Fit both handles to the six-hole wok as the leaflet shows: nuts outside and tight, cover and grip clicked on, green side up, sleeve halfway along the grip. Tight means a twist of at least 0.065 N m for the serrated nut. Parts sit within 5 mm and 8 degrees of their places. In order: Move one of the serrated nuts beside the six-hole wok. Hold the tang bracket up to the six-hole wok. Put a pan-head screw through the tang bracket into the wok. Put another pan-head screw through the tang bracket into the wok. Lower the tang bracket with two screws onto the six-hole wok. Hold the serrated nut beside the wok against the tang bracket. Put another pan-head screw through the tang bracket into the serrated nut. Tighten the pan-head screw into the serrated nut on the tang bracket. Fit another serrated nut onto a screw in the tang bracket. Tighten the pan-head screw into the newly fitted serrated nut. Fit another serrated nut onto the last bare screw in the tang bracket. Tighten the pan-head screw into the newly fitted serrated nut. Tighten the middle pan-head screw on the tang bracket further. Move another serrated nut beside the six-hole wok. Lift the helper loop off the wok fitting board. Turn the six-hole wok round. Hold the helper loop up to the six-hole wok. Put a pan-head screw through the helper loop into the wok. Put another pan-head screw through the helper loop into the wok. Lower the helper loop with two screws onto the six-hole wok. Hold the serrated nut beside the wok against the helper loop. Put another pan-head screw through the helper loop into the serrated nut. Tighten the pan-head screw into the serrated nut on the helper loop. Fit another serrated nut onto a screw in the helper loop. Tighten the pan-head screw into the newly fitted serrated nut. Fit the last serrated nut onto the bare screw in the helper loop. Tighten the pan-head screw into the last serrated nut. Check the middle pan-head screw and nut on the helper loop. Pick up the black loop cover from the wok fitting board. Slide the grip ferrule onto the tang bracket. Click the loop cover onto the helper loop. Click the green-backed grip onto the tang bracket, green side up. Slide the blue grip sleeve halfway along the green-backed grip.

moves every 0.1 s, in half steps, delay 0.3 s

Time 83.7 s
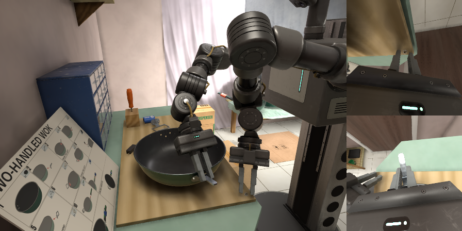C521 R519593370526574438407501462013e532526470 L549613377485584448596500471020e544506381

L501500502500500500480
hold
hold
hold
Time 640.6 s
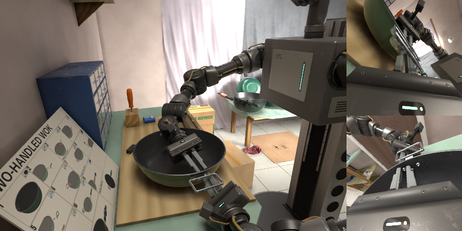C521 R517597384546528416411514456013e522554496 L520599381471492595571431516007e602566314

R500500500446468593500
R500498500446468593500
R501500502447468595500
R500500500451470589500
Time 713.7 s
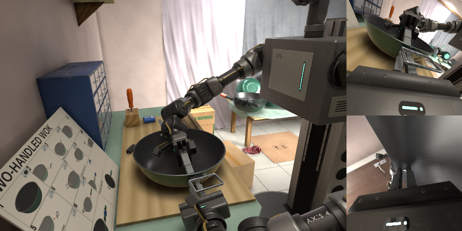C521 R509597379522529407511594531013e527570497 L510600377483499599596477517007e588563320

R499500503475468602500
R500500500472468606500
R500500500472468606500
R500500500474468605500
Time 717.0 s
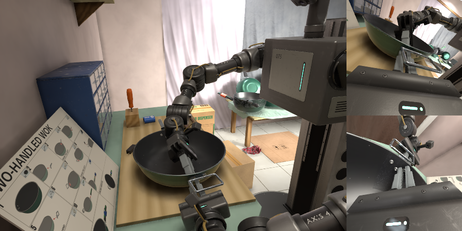C521 R509597379523529407442427463008e520551498 L510599377483499599596477517007e588564320

R500498500525532396500
R500498500526532395500
R500498500526532395500
R500498500526532395500
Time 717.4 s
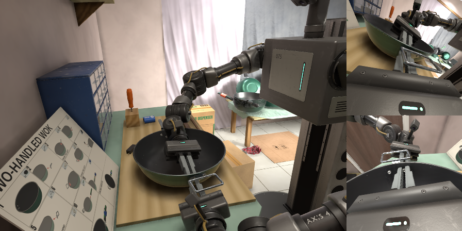C521 R509597379523528407403494475008e521557500 L510599377483499599596477517007e588564320

R500498500526532395500
R500498500526532395500 L500502500
R500498500526534393500
R500498500526534393500
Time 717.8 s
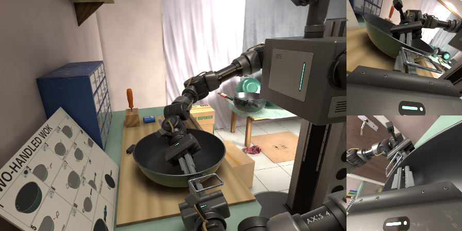C521 R509597379523529407424565501008e523563500 L510599377483499599596477517007e588564320

R500498500519526418500 L501502502
R500498500511512457500
hold
R500498500499500498500
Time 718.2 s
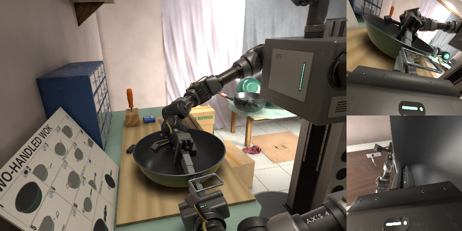C521 R509597379522529407491596527008e526569498 L509599377483499599596477516007e587564320

hold
R500500500498500501510
R500500500498500501505
hold
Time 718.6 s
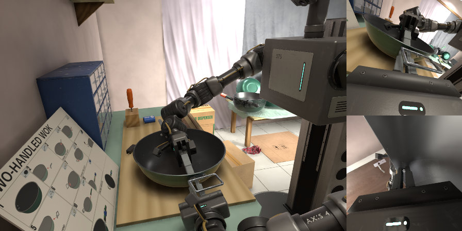C521 R509597379523529407511594532008e527570497 L509599377483499599596477517007e588564320

hold
R500500500
R499498503
R499496507499498507500
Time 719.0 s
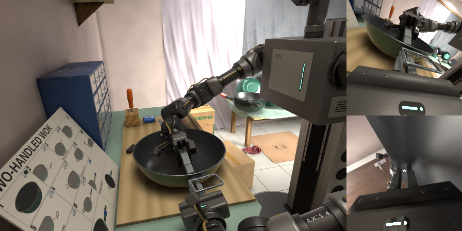C521 R509597379523528407510595531013e527570497 L510599377483499599596477517007e588564320

R499498507491488542500
R497500503480476580500
R498500501474470600500
R500500500474468605500
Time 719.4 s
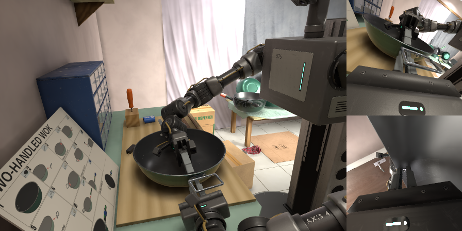C521 R509597380523528407506595530013e527570498 L510599377483499599596477516007e588564320

R501500502472468606500
R501500502474468605500
R500502500472468606500
R500500500472468606500
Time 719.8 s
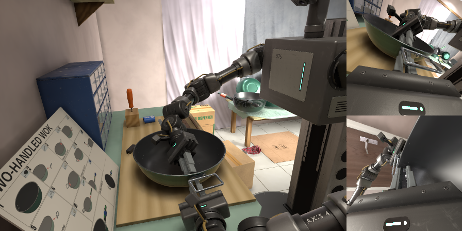C521 R508597380522529407438578509013e524566500 L510599377483499599596477516007e588564320

R500500500474468605500
R498498501474468605500
R500498500474468605500
R500500500472468606500
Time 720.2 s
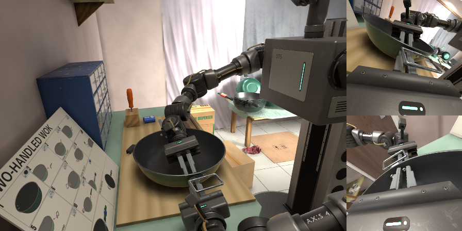C521 R509597380522528407403514481013e522560501 L510599377483499599596477516007e588564320

R500500500473468603500
R498502501472468606500
R500500500472468606500
R502502499476470599500
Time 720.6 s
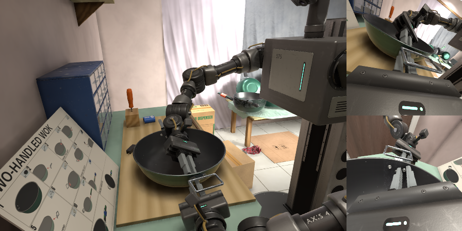C521 R509597380522528407427442465013e520554500 L510599377483499599596477516007e588564320

R500500496484480565500
R501502493
hold
R501500497500500500500
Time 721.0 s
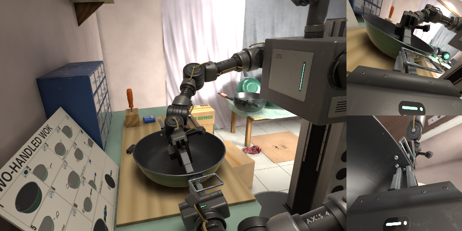C521 R509597380522528407491405469013e520548497 L510599377483499599596477516007e588564320

hold
R500500500500500500487
hold
hold
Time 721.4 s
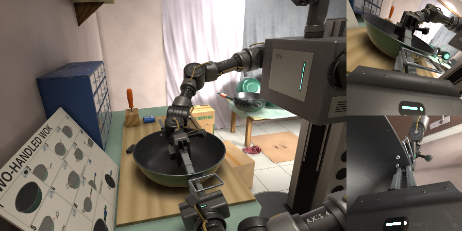C521 R509597379523528407496405470013e520548495 L510599377483499599596477516007e588564320

hold
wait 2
R500498500505508478500
R500498500515520438500
R500500500523528408500
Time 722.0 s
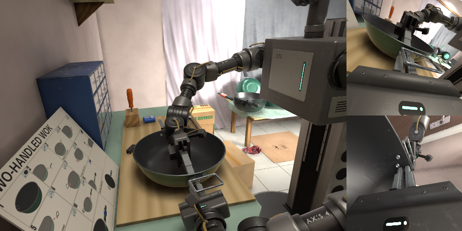C521 R509597379523528407496405470008e520548495 L510599377483499599596477516007e588564320

R500500500526532395500
R500500500526532395500
R500500500526532395500
R500500500526532393500
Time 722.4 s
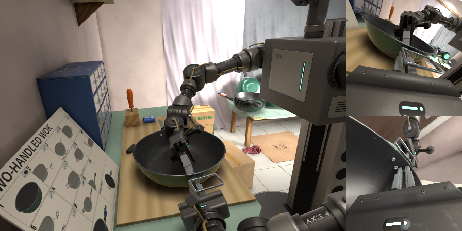C521 R509597379522529407459416464008e520550497 L509599377483499599596477516007e588564320

R500500500526532395500
R500498500527532393500
R500498500526532395500
R500498500526532395500
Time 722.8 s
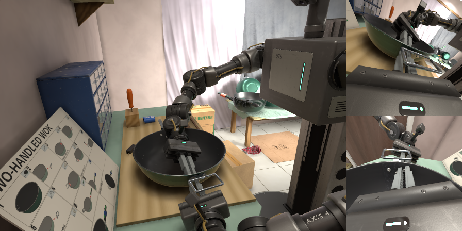C521 R509597379522528407408474470008e521556499 L509599377483499598596477517007e588564320

R500498500526532393500
R500500500526532393500
R500500500526532395500 L500502500
R500500500527532393500
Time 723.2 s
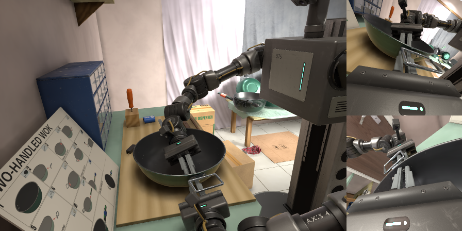C521 R509597379523529407413549494008e523562500 L509599377483499599596477516007e588564320

R500498500528532394500
R500498500521526417500
R500498500509514458500
hold
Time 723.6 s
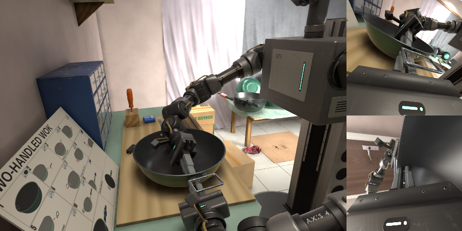C521 R509597379523528407472593522008e526568498 L509599377483499598596477517007e588564320

R500498500499500498500
hold
hold
R500498500498500501510
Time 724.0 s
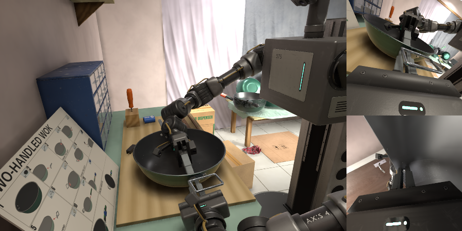C521 R509597379522528407511594531008e527571497 L509599377483499599596477517007e588564320

R500498500498500501504
R501500502
hold
hold
